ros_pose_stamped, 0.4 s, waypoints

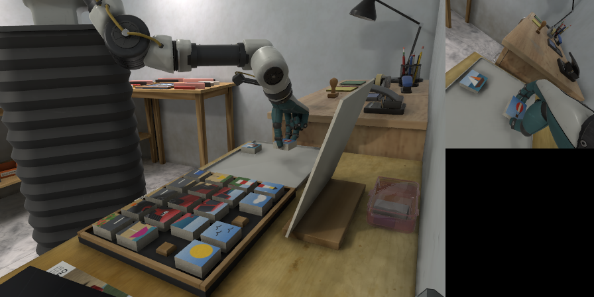R 514 -343 60, 0 0 -100, 84 55 0, 40, tips 15 20 124, 23 75 125, 6 74 125, -10 40 62, -21 39 56. Base. Camera 120 -1061 292, 28 91 -29, 95 -30 -5
pose: {position: {x: 0.5138, y: -0.3433, z: 0.0602}, orientation: {x: 0.475, y: 0.880, z: 0.001, w: 0.000}}
gripper: {position: 0.0397}
thumb: {thumb_x: 0.0155, thumb_y: 0.0198, thumb_z: 0.1242}
index: {index_x: 0.0230, index_y: 0.0747, index_z: 0.1251}
middle: {middle_x: 0.0057, middle_y: 0.0743, middle_z: 0.1250}
ring: {ring_x: -0.0095, ring_y: 0.0401, ring_z: 0.0623}
little: {little_x: -0.0206, little_y: 0.0395, little_z: 0.0557}
base: {forward: 0.0000, left: 0.0000, turn_left: 0.000}

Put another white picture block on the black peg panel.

pose: {position: {x: 0.4396, y: -0.4292, z: 0.0689}, orientation: {x: 0.662, y: 0.749, z: 0.000, w: 0.000}}
gripper: {position: 0.0252}
thumb: {thumb_x: 0.0185, thumb_y: 0.0567, thumb_z: 0.1118}
index: {index_x: 0.0216, index_y: 0.0546, index_z: 0.1202}
middle: {middle_x: 0.0054, middle_y: 0.0552, middle_z: 0.1186}
ring: {ring_x: -0.0095, ring_y: 0.0402, ring_z: 0.0587}
little: {little_x: -0.0208, little_y: 0.0398, little_z: 0.0528}
base: {forward: -0.0001, left: -0.0001, turn_left: 0.000}
